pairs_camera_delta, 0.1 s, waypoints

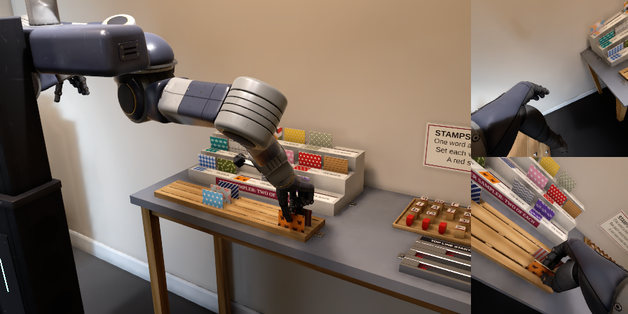R 143 147 1159, 8 92 38, 59 -35 72, 13, tips 15 33 125, 24 61 125, 7 61 125, -10 40 66, -21 39 59. L -523 -199 1447, 4 94 33, -48 31 -82, 96, tips 15 12 123, 21 -106 124, 4 -106 125, -13 -107 122, -28 -104 102. Base. Camera 589, -5 -94 -33

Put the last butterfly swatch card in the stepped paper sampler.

R: position x=+0 y=-1 z=+0 rotation rx=+0.2 ry=+0.4 rz=+0.0 grip=-2 thumb thumb_x=+0 thumb_y=+3 thumb_z=+0 index index_x=+0 index_y=-2 index_z=+0 middle middle_x=+0 middle_y=-3 middle_z=+0 ring ring_x=+0 ring_y=+0 ring_z=-1 little little_x=+0 little_y=+0 little_z=+0 | L: position x=+0 y=+0 z=+0 rotation rx=+0.0 ry=+0.0 rz=-0.1 | base forward=+0 left=+0 turn_left=+0.0
